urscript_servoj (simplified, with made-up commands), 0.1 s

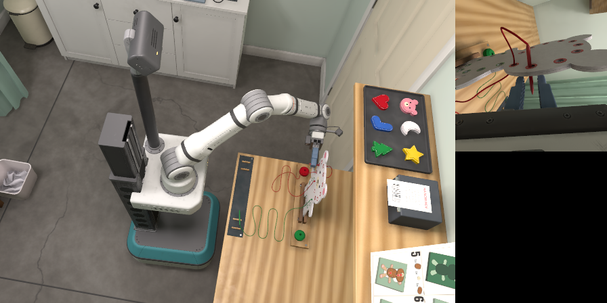R joints -27 45 82 -59 104 53, 608 70 271, -5 -96 -26, -17 -25 96, 19. Torso joints 474. Base. Camera 239 -630 1615, 1 47 -89, 99 11 7
servoj([-0.4718, 0.7837, 1.4308, -1.0333, 1.8072, 0.9322])
rq_move(210)
set_torso([0.474])
set_base([0.000, 0.000, 0.0000])

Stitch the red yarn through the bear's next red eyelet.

servoj([-0.4716, 0.7822, 1.4324, -1.0333, 1.8068, 0.9328])
rq_move(213)
set_base([0.000, 0.000, 0.0004])
